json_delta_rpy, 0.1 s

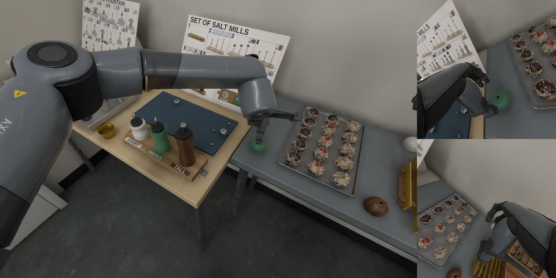R 441 -458 1104, 0 -1 -100, 88 -48 1, 29, tips 17 15 108, 27 77 109, 6 44 74, -13 40 67. L 563 -162 938, -2 -10 -99, -98 21 0, 60, tips 17 -9 124, 27 -85 125, 6 -85 125, -13 -40 67. Base. Head 0 49. Camera 129 0 1393, 66 0 -75, 0 -100 0

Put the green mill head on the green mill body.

{"left": {"position": {"x": -0.8, "y": -0.7, "z": -2.9}}}
